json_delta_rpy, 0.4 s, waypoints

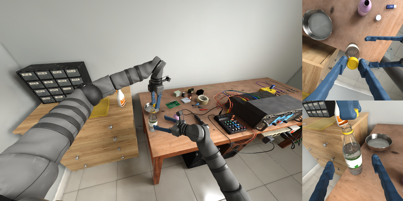R 552 28 143, 50 76 -43, 84 -55 0, 99. L 606 78 251, 0 0 -100, -81 -59 0, 30. Camera 105 16 679, 77 14 -62, 18 -98 0

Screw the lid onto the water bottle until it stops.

{"right": {"position": {"x": 1.0, "y": 5.6, "z": -4.2}, "rotation": {"roll": -0.1, "pitch": 0.0, "yaw": -0.1}}, "left": {"position": {"x": 0.3, "y": 0.5, "z": -0.1}, "rotation": {"roll": 0.1, "pitch": -0.1, "yaw": 0.0}, "grip": 0.00}}
